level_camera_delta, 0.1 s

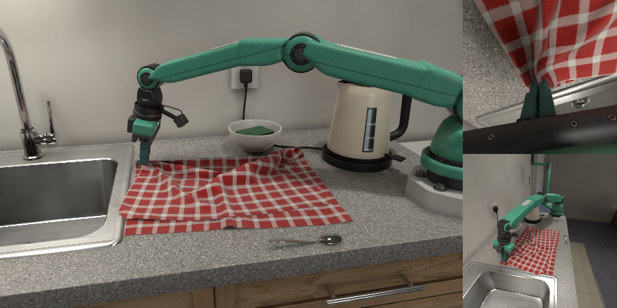R -224 377 861, -19 98 4, -1 4 -100, 3. Camera 400, 0 38 92, 100 1 0

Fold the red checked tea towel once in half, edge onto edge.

R500499500500500500525
